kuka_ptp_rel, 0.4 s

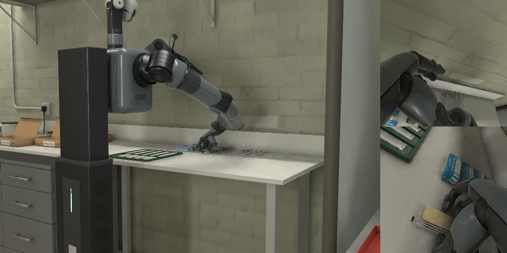R joints 55 32 -61 49 -75 59 106, 609 -44 1, -3 -1 -100, 10 99 -1, 21, tips 17 20 108, 26 72 109, 6 43 75, -13 40 66. L joints 57 48 -19 100 -109 77 -87, 591 22 418, 7 -86 -51, -90 -28 35, 96, tips 17 13 122, 29 -106 123, 6 -107 125, -18 -107 121. Torso joints 753. Base. Camera -1078 -1301 308, 77 63 -8, 63 -78 0

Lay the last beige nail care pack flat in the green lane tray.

R: PTP_REL {A1 0.01, A2 -0.03, A3 0.01, A4 -0.08, A5 0.02, A6 0.02, A7 -0.05}
R: GRIP(16.2)
R: SET_thumb({thumb_x 0.1, thumb_y 1.7, thumb_z 0.1})
R: SET_index({index_x -0.1, index_y -4.9, index_z -0.6})
L: PTP_REL {A1 0.03, A2 -0.03, A3 -0.03, A4 -0.05, A5 -0.02, A6 0.00, A7 -0.01}
